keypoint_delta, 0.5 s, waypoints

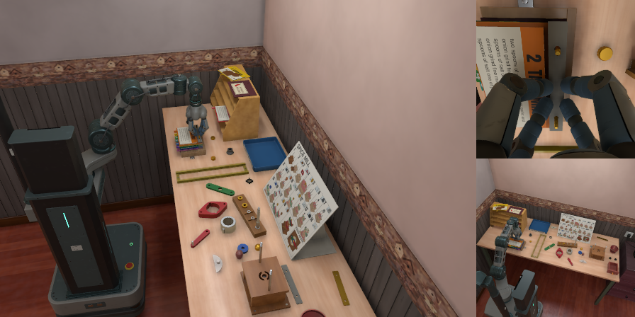R -194 1098 1650, 0 100 -1, 85 -1 -52, 20, tips 0 -17 158, 22 0 158, 0 21 158, -18 0 158. Base. Camera 1184, 1 61 79, 100 -1 0

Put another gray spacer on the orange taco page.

R499500500490500507514500493t500490500i505500500m500506500r490500500 B500500501
